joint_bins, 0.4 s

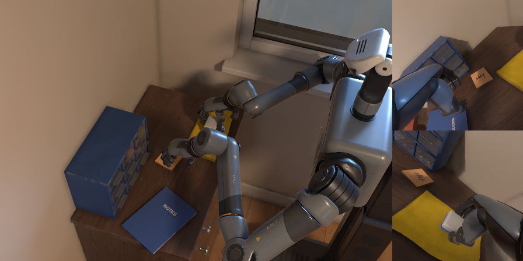R joints 12 54 -41 124 14 -71 61, 511 -198 860, 0 -1 -100, 100 -4 0, 40, tips 17 18 123, 26 74 124, 6 75 124, -15 75 121. L joints 34 43 -51 121 21 -81 61, 542 67 935, 3 -1 -100, -99 14 -3, 39, tips 17 -19 123, 26 -74 125, 6 -74 124, -15 -74 121. Torso joints 674. Camera 226 942 2187, 19 -62 -76, -95 -32 3

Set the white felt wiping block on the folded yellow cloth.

124 124 123 120 119 137 130 67 128 128 128 128 128 128 128 128 128 128 128 128 128 128 128 129 128 128 128 104 128 128 128 128 128 128 128 128 128 128 128 128 128
